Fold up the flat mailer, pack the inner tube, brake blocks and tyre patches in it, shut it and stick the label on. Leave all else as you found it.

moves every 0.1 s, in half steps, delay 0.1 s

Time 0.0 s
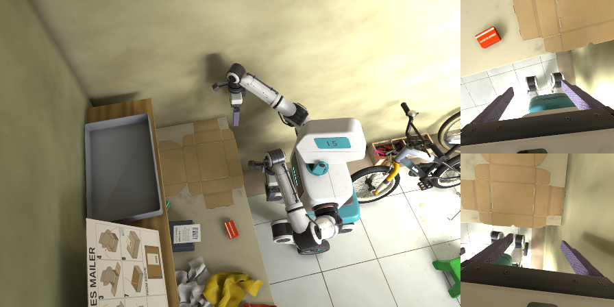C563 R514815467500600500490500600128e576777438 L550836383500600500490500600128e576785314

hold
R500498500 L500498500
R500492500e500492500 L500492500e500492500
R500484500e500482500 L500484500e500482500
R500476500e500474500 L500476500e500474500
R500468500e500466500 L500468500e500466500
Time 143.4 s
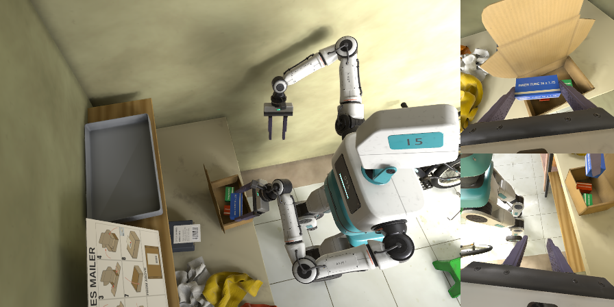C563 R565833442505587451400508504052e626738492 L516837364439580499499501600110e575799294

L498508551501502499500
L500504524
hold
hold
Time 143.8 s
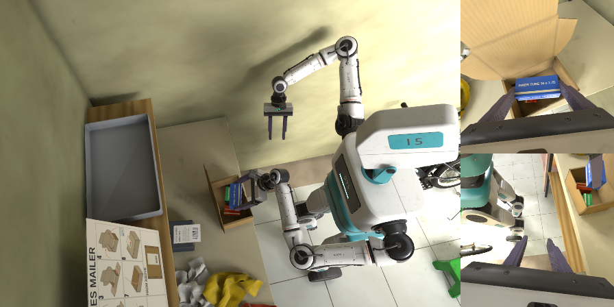C563 R566833442505587450400508504052e626738492 L515839371440580500500501600110e574800300

hold
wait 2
L499500499
hold
hold
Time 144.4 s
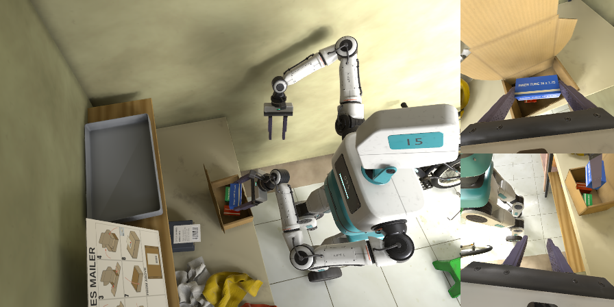C563 R565833442505587450400508504052e626738492 L515839371440580500500500600110e574800299

hold
L494514500
L489530499e501506499
L482554501e506512500
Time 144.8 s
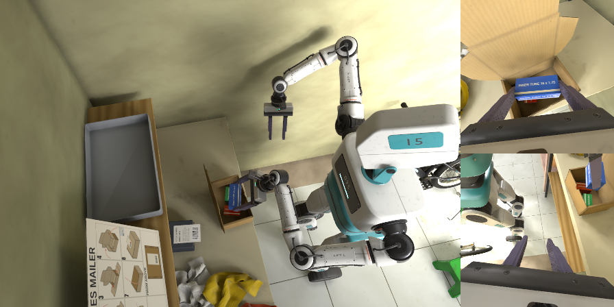C563 R566833442505587450400508504052e626738492 L514842371440580500500500600110e574800299

L477566499
L483562499
L490548501
L496530501
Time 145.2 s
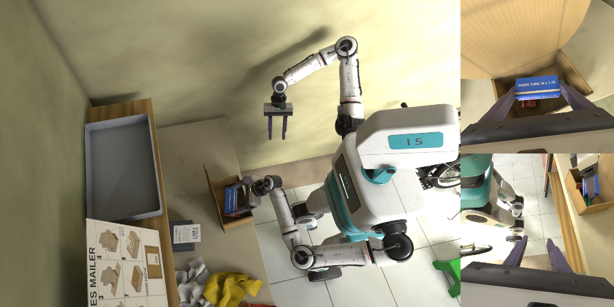C563 R565833442505587450400508504052e626738492 L510855371440580500500500600110e577805300

L500516500
hold
L501508499
hold
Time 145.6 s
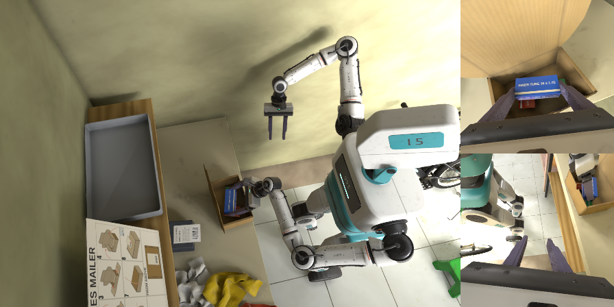C563 R566833442505587450400508504052e626738492 L510856371439579501500499600110e577806300

hold
L501508499497500497512
hold
hold
hold
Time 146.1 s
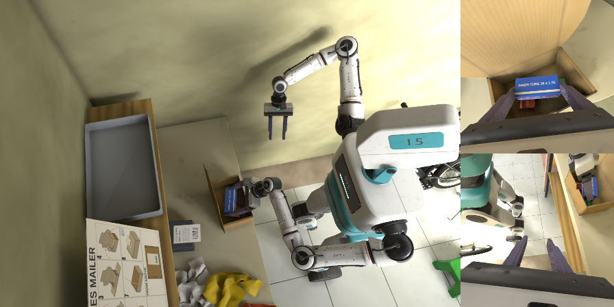C563 R566833442505587450400508504052e626738492 L510856371439579501500499600116e577806300

hold
hold
L500492500
L501482499
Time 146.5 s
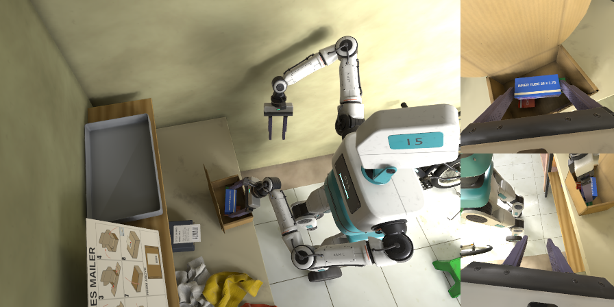C563 R566833442505587450400508504052e626738492 L510857371440580500500500600122e577806300

L506464500
L513444499
L521426500e485470492
L530412500e483464494
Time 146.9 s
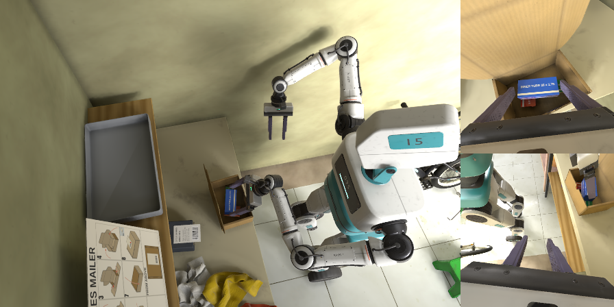C563 R566833442505587450400508504052e626738492 L512847371440580500501500600122e575802299

L531420499e487470498
L524440500e490476501
L513464499
L506486500
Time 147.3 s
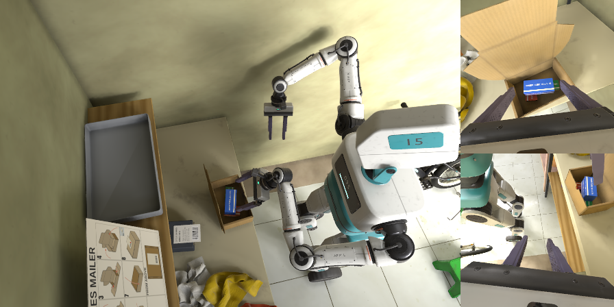C563 R566833442505587450400508504052e626738492 L518832371440580500501500600122e573796299

L501498501500500500500
hold
L500500500
R494506500500500500488 L500494492500502500460
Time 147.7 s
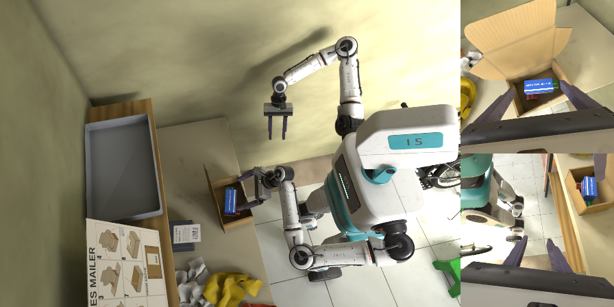C563 R565833442505587450400508504052e626738492 L518831371440580500500500600122e573796299

R482516498500498503500 L502482479499506499460
R464528493500494506500 L506466459494512497460
R444540486501492507500 L510446440492520497460
R439530469501492507500 L511436425490524495460
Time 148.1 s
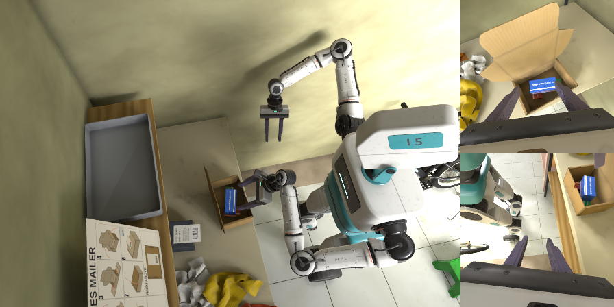C563 R558838441505587451400505500040e619747495 L520824362441581503510504599082e572793290

R444498451500492508500 L511432420489524494460
R455470438500494508500 L514430420489524494460
R465454435501494507500 L514432420489526494465e514442420
R469446433501494507500 L512434421489526494500e518430422
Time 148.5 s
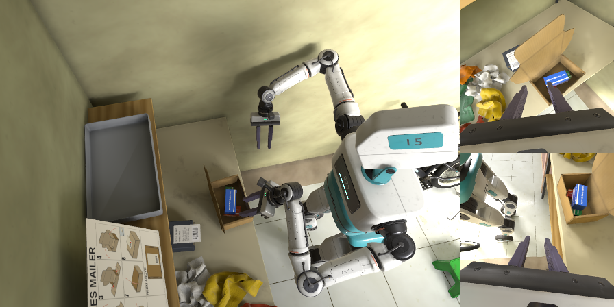C563 R548834428503587451400500494040e612767497 L523809345445583507529510595040e575784273

R468444435500496506500 L512432421489524494500e525428423
R468446435500496506500 L512432421489524494500e532432428
R471446432500494506500 L511430420490524495500
R474446432500494506500 L512432418490524495500
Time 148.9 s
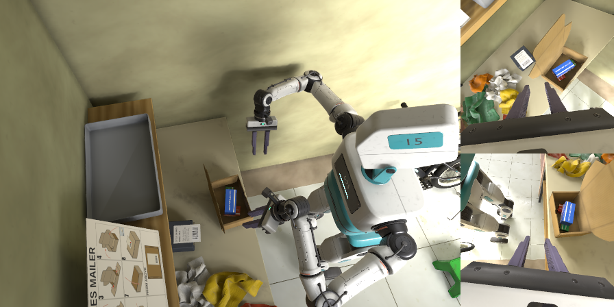C563 R541822414501587451401495490040e597790489 L525793328450586511547516587040e581770258

R472448434500494506500 L514434420489524494500e542448448
R469446433500494506500 L514432423489526494500e543440453
R472446434498494504500 L518430424487528495500e544442460
R466448436498494504500e430480450 L531432442485536492500e540438472
